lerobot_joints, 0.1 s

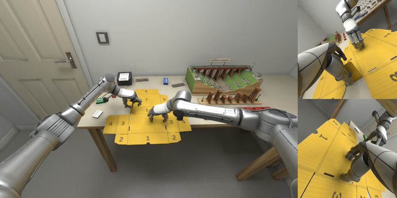R joints 55 46 -70 103 68 -43 -16, 631 -71 869, 16 0 -99, 17 98 3, 59, tips 13 14 134, 25 88 135, 6 89 136, -11 89 131. L joints 53 27 -33 63 95 -73 -64, 725 79 899, 0 -28 -96, -1 96 -28, 27, tips 15 -21 122, 17 -81 123, 7 -47 80, -11 -44 71. Torso joints 773. Base. Camera 139 -2 1480, 75 -2 -66, -2 -100 0
{"right_j1.pos": 54.5, "right_j2.pos": 45.6, "right_j3.pos": -69.6, "right_j4.pos": 103.4, "right_j5.pos": 68.2, "right_j6.pos": -42.8, "right_j7.pos": -16.4, "right_grip.pos": 57, "right_thumb_x.pos": 12.5, "right_thumb_y.pos": 13.7, "right_thumb_z.pos": 134.1, "right_index_x.pos": 24.8, "right_index_y.pos": 88.5, "right_index_z.pos": 135.4, "right_middle_x.pos": 6.3, "right_middle_y.pos": 88.9, "right_middle_z.pos": 135.7, "right_ring_x.pos": -11.2, "right_ring_y.pos": 89.2, "right_ring_z.pos": 131.3, "left_j1.pos": 53.1, "left_j2.pos": 26.6, "left_j3.pos": -33.2, "left_j4.pos": 63.4, "left_j5.pos": 95.1, "left_j6.pos": -72.6, "left_j7.pos": -64.4, "left_grip.pos": 26, "left_thumb_x.pos": 14.8, "left_thumb_y.pos": -20.5, "left_thumb_z.pos": 122.2, "left_index_x.pos": 16.6, "left_index_y.pos": -81.3, "left_index_z.pos": 123.3, "left_middle_x.pos": 6.5, "left_middle_y.pos": -47.1, "left_middle_z.pos": 80.4, "left_ring_x.pos": -10.7, "left_ring_y.pos": -43.5, "left_ring_z.pos": 71.3, "t1.pos": 773.1, "forward.pos": 0.0, "left.pos": 0.0, "turn_left.pos": 0.0}

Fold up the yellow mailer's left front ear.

{"right_j1.pos": 54.3, "right_j2.pos": 45.3, "right_j3.pos": -70.1, "right_j4.pos": 102.8, "right_j5.pos": 67.8, "right_j6.pos": -43.0, "right_j7.pos": -16.5, "right_grip.pos": 61, "right_thumb_x.pos": 11.6, "right_thumb_y.pos": 10.4, "right_thumb_z.pos": 134.2, "right_index_x.pos": 25.7, "right_index_y.pos": 88.7, "right_index_z.pos": 136.2, "right_middle_x.pos": 6.3, "right_middle_y.pos": 89.0, "right_middle_z.pos": 135.8, "right_ring_x.pos": -11.2, "right_ring_y.pos": 89.1, "right_ring_z.pos": 131.3, "left_j1.pos": 53.2, "left_j2.pos": 30.1, "left_j3.pos": -31.1, "left_j4.pos": 64.9, "left_j5.pos": 97.1, "left_j6.pos": -76.0, "left_j7.pos": -64.4, "left_grip.pos": 27, "left_thumb_x.pos": 14.6, "left_thumb_y.pos": -20.5, "left_thumb_z.pos": 122.2, "left_index_x.pos": 16.6, "left_index_y.pos": -81.3, "left_index_z.pos": 123.2, "left_middle_x.pos": 6.5, "left_middle_y.pos": -46.8, "left_middle_z.pos": 80.7, "left_ring_x.pos": -10.7, "left_ring_y.pos": -43.8, "left_ring_z.pos": 71.9, "t1.pos": 772.6, "forward.pos": 0.0, "left.pos": 0.0, "turn_left.pos": 0.0}
